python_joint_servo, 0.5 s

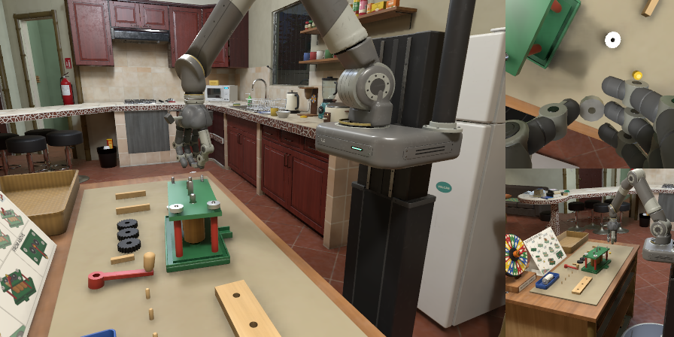R joints 18 28 -22 115 4 46 11, 450 -293 171, 1 0 -100, 28 -96 1, 26, tips 0 -23 175, 30 21 177, 0 26 178, -30 22 177. Torso joints 853. Base. Camera 754 646 412, -46 -85 -26, -88 47 0
arm.servo_j([0.315, 0.488, -0.392, 2.002, 0.078, 0.808, 0.186])
arm.gripper.move(0.026)
arm.move_thumb(0.000, -0.023, 0.175)
arm.move_index(0.030, 0.021, 0.177)
arm.move_middle(0.000, 0.026, 0.178)
arm.move_ring(-0.030, 0.022, 0.177)
torso.move(0.853)
base.move(0.000, 0.000, 0.000)

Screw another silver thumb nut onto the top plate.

arm.servo_j([0.104, 0.352, -0.412, 2.127, 0.004, 0.814, 0.412])
arm.gripper.move(0.011)
arm.move_thumb(0.000, -0.020, 0.174)
arm.move_middle(0.000, 0.020, 0.177)
arm.move_ring(-0.030, 0.023, 0.177)
